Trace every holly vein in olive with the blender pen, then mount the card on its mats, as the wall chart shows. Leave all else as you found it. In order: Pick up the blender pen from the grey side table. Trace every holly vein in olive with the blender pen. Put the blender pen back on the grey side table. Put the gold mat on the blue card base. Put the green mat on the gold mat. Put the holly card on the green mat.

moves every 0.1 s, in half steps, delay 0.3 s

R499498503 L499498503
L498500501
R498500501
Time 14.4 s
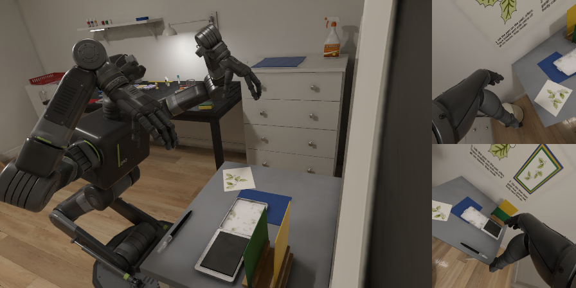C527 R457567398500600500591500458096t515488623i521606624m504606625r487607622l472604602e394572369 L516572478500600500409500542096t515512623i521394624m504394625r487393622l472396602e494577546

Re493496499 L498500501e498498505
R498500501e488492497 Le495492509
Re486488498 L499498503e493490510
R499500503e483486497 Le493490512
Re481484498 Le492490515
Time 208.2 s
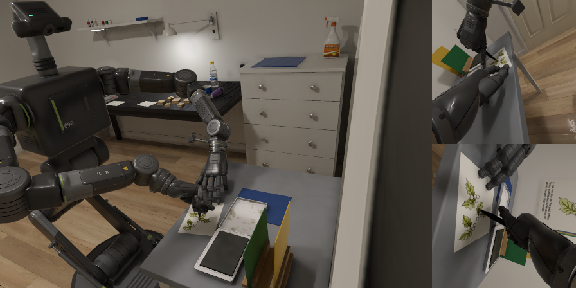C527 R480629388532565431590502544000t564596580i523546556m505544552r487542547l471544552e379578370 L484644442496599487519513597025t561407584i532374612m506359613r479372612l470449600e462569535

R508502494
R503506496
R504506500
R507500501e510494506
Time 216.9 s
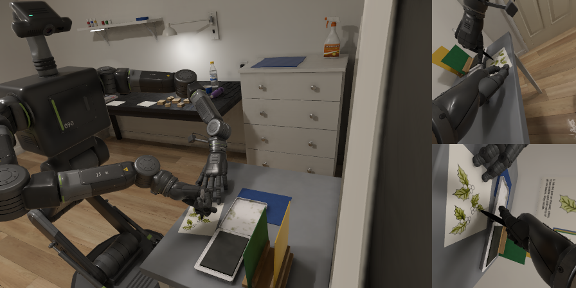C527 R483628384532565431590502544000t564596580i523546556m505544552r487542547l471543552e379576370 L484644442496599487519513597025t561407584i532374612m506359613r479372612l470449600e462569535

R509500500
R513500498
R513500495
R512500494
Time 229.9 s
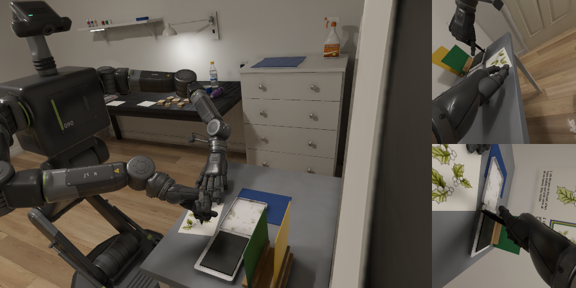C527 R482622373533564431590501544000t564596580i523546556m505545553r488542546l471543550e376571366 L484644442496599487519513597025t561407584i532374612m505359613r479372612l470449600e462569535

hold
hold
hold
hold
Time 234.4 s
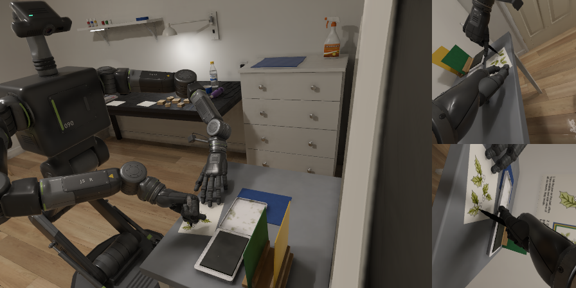C527 R475629379532565431590502544000t564596580i523546556m505545553r488542546l471543550e371576364 L484644442496599487519513597025t561407584i532374612m506359613r479372612l470449600e462569535

R501492497
R505496493
R505502493
R502506495
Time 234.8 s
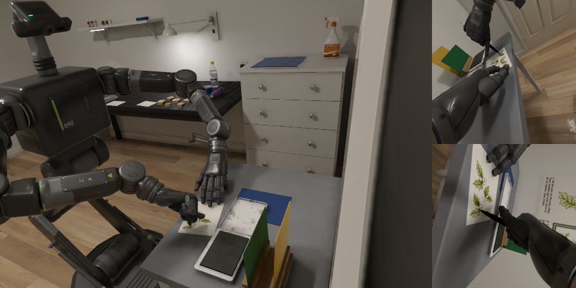C527 R473629380532565431590502544000t564596580i523546556m505545553r488542546l471543550e371576364 L484644442496599487519513597025t561407584i532374612m506359613r479372612l470449600e462569535

R498504492
R496500488
R496496488
R496492493
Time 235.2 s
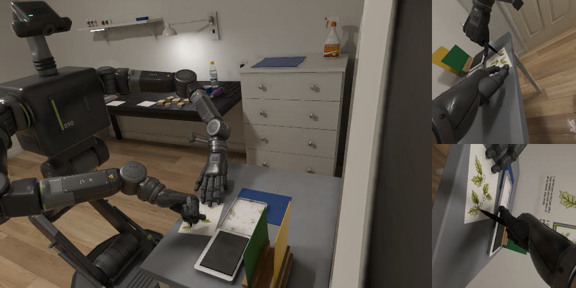C527 R474629379532565431590502544000t564596580i523546556m505545553r488542546l471543550e371576364 L484644442496599487519513597025t561407584i532374612m506359613r479372612l470449600e462569535

R497492504
R497496513
R499502512
R498506505
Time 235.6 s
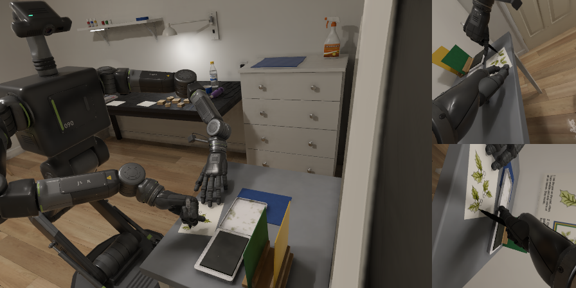C527 R474629377532565431590502544000t564596580i523546556m505545553r488542546l471543550e370576364 L484644442496599487519513597025t561407584i532374612m506359613r479372612l470449600e462569535

R496504497
R495502494
R495500489
R494500488
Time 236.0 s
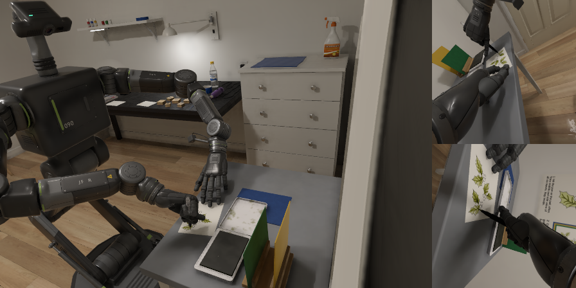C527 R474629378532565431590502544000t564596580i523546556m505545553r488542546l471543550e370576364 L484644442496599487519513597025t561407584i532374612m506359613r479372612l470449600e462569535

R496496488
R496492493
R499486498
R504482500
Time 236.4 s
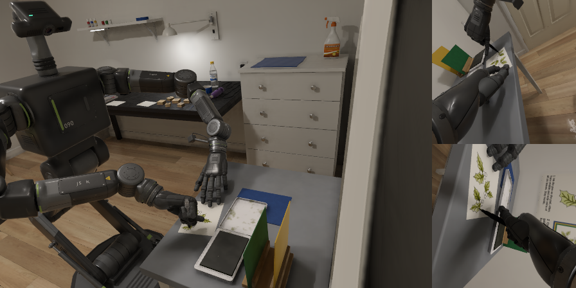C527 R473629377532565431590502544000t564596580i523546556m505545553r488542546l471543550e369576363 L484644442496599487519513597025t561407584i532374612m506359613r479372612l470449600e462569535

R531472495
R561464492e548476520
R585470491e565476535
R586486492e566488543
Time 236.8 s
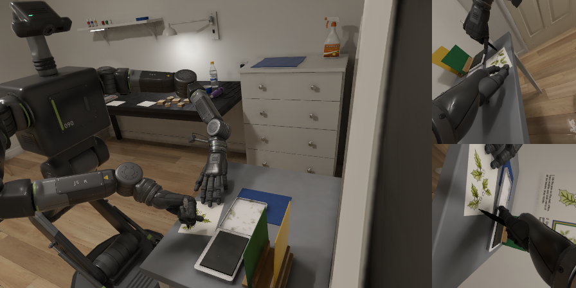C527 R473628376532565431590502544000t564596580i523546556m505545553r488542546l471543550e369575363 L484644442496599487519513597025t561407584i532374612m506359613r479372612l470449600e462569535

R556496496e543496532
R523498497
hold
hold
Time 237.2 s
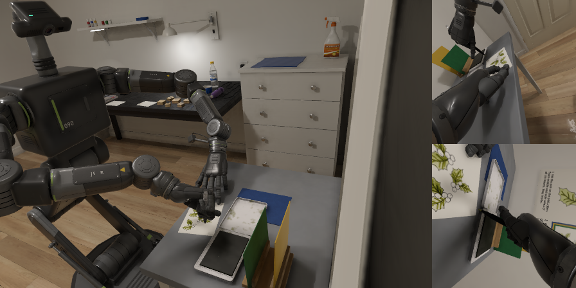C527 R488623374532565431590502544000t564596580i523546556m505545553r488542546l471543550e380571369 L484644442496599487519513597025t561407584i532374612m506359613r479372612l470449600e462569535

hold
hold
hold
hold
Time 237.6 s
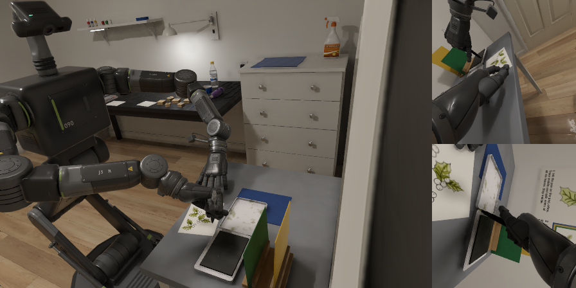C527 R491622374532565431590502544000t564596580i523546556m505545553r488542546l471543550e382571371 L484644442496599487519513597025t561407584i532374612m506359613r479372612l470449600e462569535

R498498501
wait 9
R512494476
R527490451
R534498438
R529512447
R517516467
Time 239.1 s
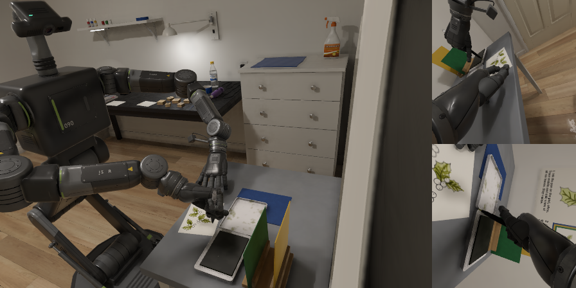C527 R492622372532565431590502544000t564596580i523546556m505545553r488542546l471543550e382571371 L484644442496599487519513597025t561407584i532374612m506359613r479372612l470449600e462569535

R505514488
hold
hold
hold
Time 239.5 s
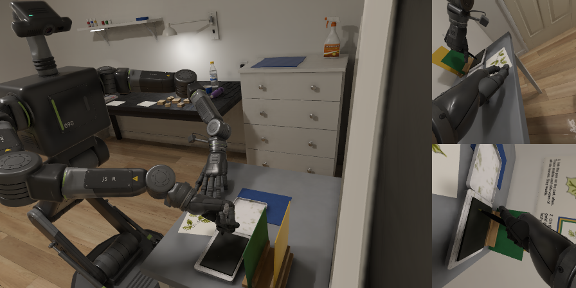C527 R498624362532565431590502544000t564596580i523546556m505545553r488542546l471543550e386571374 L484644442496599487519513597025t561407584i532374612m506359613r479372612l470449600e462569535

hold
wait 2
R497492499
R494484505
R478480536
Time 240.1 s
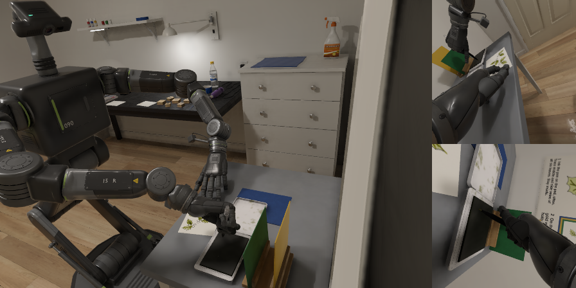C527 R498625362532565431590502544000t564596580i523546556m505545553r488542546l471543550e386571374 L484644442496599487519513597025t561407584i532374612m506359613r479372612l470449600e462569535

R459484570
R446490592e477504480
R445498595e483506488
R449518591e490518498
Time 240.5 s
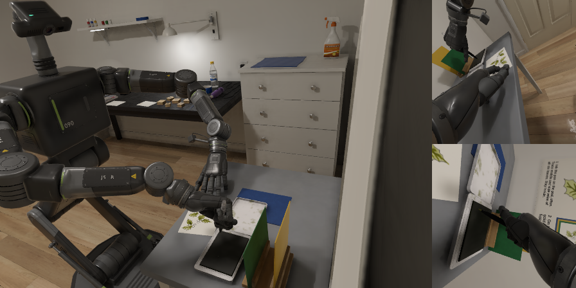C527 R495622366533565431590502544000t564596580i523546556m505545553r488542546l471543550e385571373 L484644442496599487519513597025t561407584i532374612m506359613r479372612l470449600e462569535

R454536577e496530506
R471536548
R488522520
R498510501
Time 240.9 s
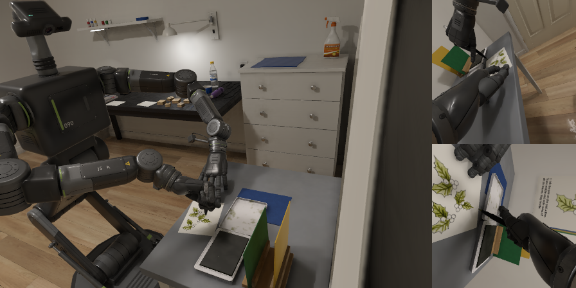C527 R486623383533564431590501544000t564596580i523546556m505545553r488542546l471543550e381573370 L484644442496599487519513597025t561407584i532374612m506359613r479372612l470449600e462569535

hold
hold
hold
hold
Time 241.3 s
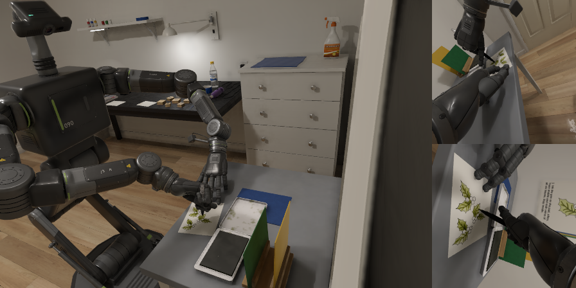C527 R483628389532565431590502544000t564596580i523546556m505545553r488542546l471543550e380577371 L484644442496599487519513597025t561407584i532374612m506359613r479372612l470449600e462569535

hold
hold
hold
R498498501
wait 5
R497502499
R498504501
R500504504
R501500511
R501496511
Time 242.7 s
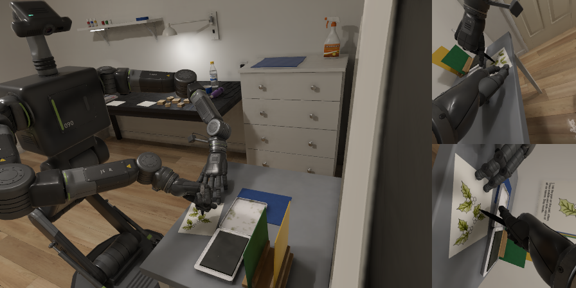C527 R482629389532565431590502544000t564596580i523546556m505545553r488542546l471543550e380577371 L484644442496599487519513597025t561407584i532374612m506359613r479372612l470449600e462569535

R500492504
R494492488
R486496471
R486502476
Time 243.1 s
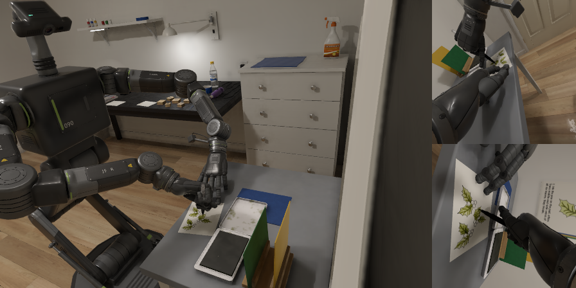C527 R483629390532565431590502544000t564596580i523546556m505545553r488542546l471543550e381577372 L484644442496599487519513597025t561407584i532374612m506359613r479372612l470449600e462569535

R492506488
R503504501
R508502503
R510500502
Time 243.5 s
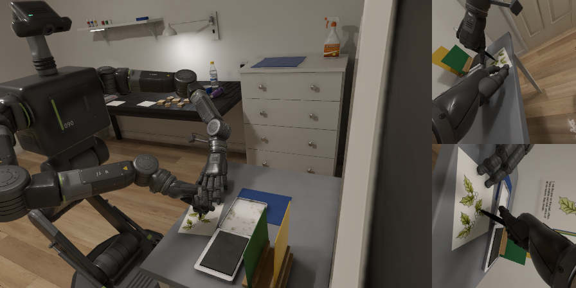C527 R481629387532565431590502544000t564596580i523546556m505545553r488542546l471543550e379577370 L484644442496599487519513597025t561407584i532374612m506359613r479372612l470449600e462569535

R510500502
R509496500
R505492497
R505492488
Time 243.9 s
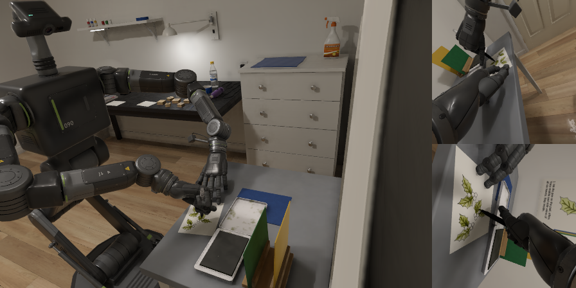C527 R482629387532565431590502544000t564596580i523546556m505545553r488542546l471543550e379577371 L484644442496599487519513597025t561407584i532374612m506359613r479372612l470449600e462569535

R505494479
R503500480
R502504490
R505504502
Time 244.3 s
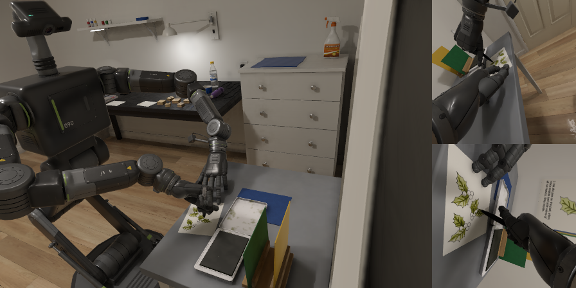C527 R484628386532565431590502544000t564596580i523546556m505545553r488542546l471543550e380577371 L484644442496599487519513597025t561407584i532374612m506359613r479372612l470449600e462569535

R508500507
R508496507
R504492503
R500492496
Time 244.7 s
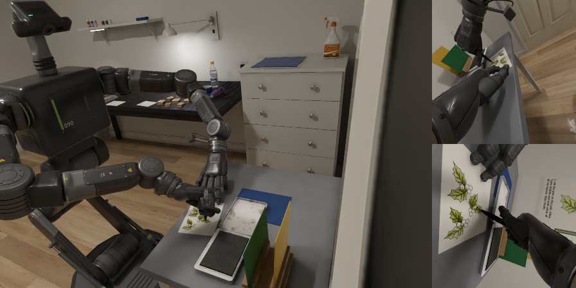C527 R485629384532565431590502544000t564596580i523546556m505545553r488542546l471543550e380577371 L484644442496599487519513597025t561407584i532374612m506359613r479372612l470449600e462569535

R495496491
R495502494
R496506497
R504504498
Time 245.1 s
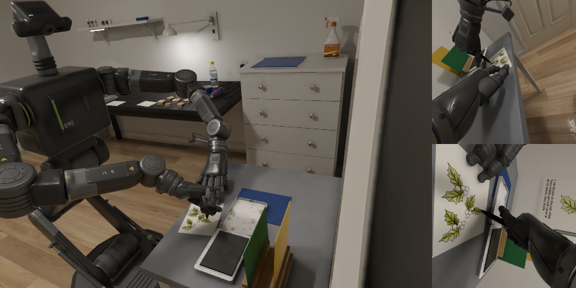C527 R486628384532565431590502544000t564596580i523546556m505545553r488542546l471543550e381577372 L484644442496599487519513597025t561407584i532374612m506359613r479372612l470449600e462569535

R509500500
R509496500e512492505
R505492502
R502488499
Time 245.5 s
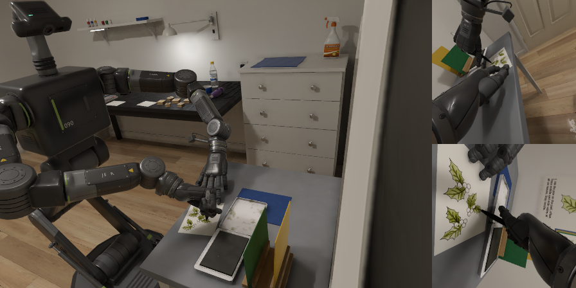C527 R486629383532565431590502544000t564596580i523546556m505545553r488542546l471543550e381577372 L484644442496599487519513597025t561407584i532374612m506359613r479372612l470449600e462569535

R500484496
R510466475
R521452453
R530460431
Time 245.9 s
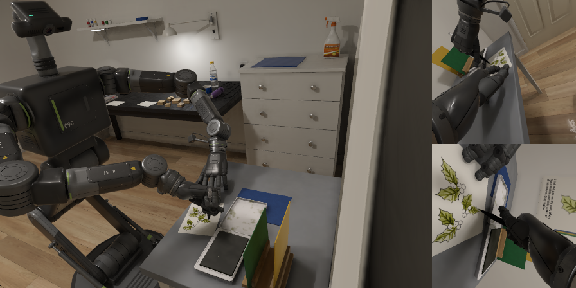C527 R488628384532565431590502544000t564596580i523546556m505545553r488542546l471543550e382576372 L484644442496599487519513597025t561407584i532374612m506359613r479372612l470449600e462569535

R533486423
R535506422
R532516430
R519516454
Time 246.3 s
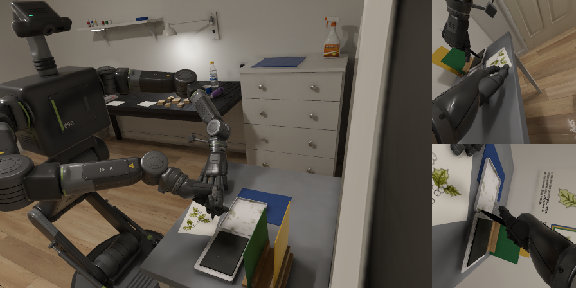C527 R492621373532565431590502544000t564596580i523546556m505545553r488542546l471543550e383571371 L484644442496599487519513597025t561407584i532374612m506359613r479372612l470449600e462569535

R505514484
R499508498
hold
hold
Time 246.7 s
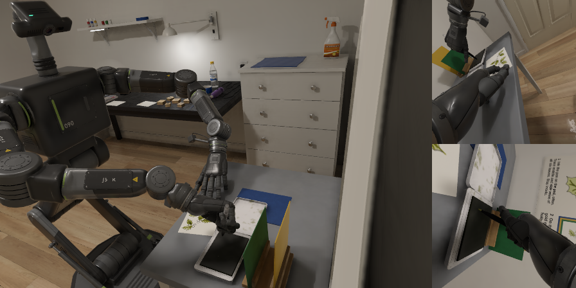C527 R498624362532565431590502544000t564596580i523546556m505545553r488542546l471543550e386571374 L484644442496599487519513597025t561407584i532374612m506359613r479372612l470449600e462569535

hold
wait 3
R498498501
R498490501
R491482505
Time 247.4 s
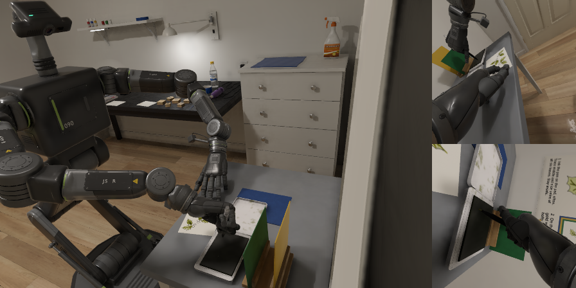C527 R498625362532565431590502544000t564596580i523546556m505545553r488542546l471543550e386572374 L484644442496599487519513597025t561407584i532374612m506359613r479372612l470449600e462569535

R466480522e474488475
R436484541e453492461
R418490555e445500458
R415498558e446508464
R422520555e456520475
